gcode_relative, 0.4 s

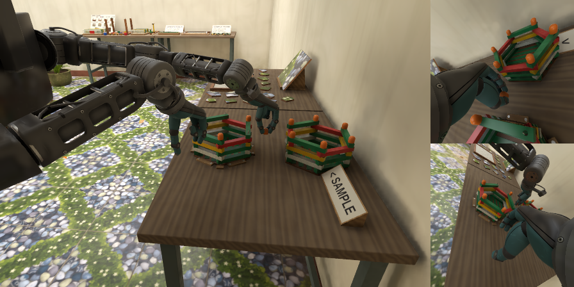R 564 -64 953, 0 0 -100, 51 86 0, 61, tips 15 9 125, 23 84 125, 7 84 125, -10 40 66. L 780 187 884, 0 0 -100, -87 -50 0, 10, tips 15 -34 124, 23 -59 125, 7 -59 125, -10 -40 60. Base. Camera 703 -652 1280, -10 87 -48, 99 11 -1

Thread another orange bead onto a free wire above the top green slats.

T2 G91 G1 X-55.5 Y36.1 Z53.9 A0.0 B0.0 C0.0 S0.0
T2 M100 (thumb) -0.1 -3.8 -1.7
T2 M100 (index) 0.2 1.4 -0.5
T2 M100 (middle) -0.6 1.2 -1.1
T2 M100 (ring) 0.0 -1.1 -2.6
